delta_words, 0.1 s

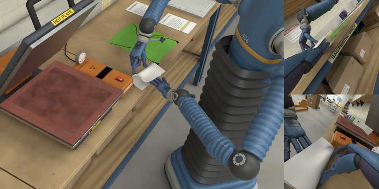R 130 1263 1557, 19 97 -17, -63 -1 -78, 54, tips 15 -6 141, 15 90 142, 6 34 80, -9 32 70. L 237 1354 1449, -20 92 32, 49 38 -79, 30, tips 62 -120 84, 27 -161 111, 4 -171 119, -19 -163 112. Camera 2157, 7 68 73, 99 -11 0

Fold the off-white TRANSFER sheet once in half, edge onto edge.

R left 1 away 1 open 2t500498500i500502500m500500500r500500500 L down 1 tipaway 0 close 2i500500500m500503503r500500499
